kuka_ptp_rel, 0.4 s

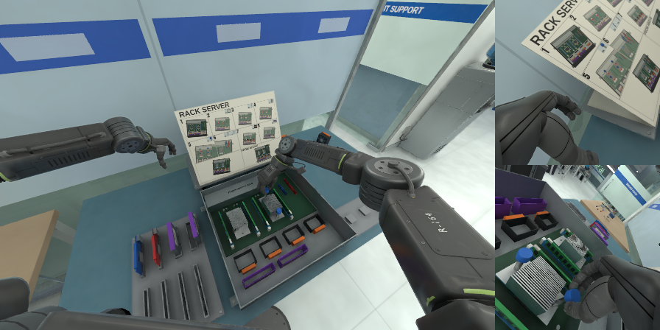R joints 79 16 -103 56 129 -70 -98, 532 -37 85, 2 1 -100, -57 82 0, 15, tips 13 24 104, 20 52 105, 6 51 105, -8 36 48, -18 34 43. L joints 110 69 -120 108 64 -49 50, 546 331 216, 0 0 -100, -100 -1 0, 58, tips 13 -4 105, 20 -75 105, 6 -74 105, -8 -34 56, -18 -33 50. Torso joints 772. Base. Camera 135 8 638, 69 6 -72, 8 -100 0

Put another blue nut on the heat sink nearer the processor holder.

R: PTP_REL {A1 -0.53, A2 -0.21, A3 0.02, A4 -0.44, A5 -0.40, A6 0.50, A7 -0.47}
R: GRIP(0.0)
L: GRIP(57.9)
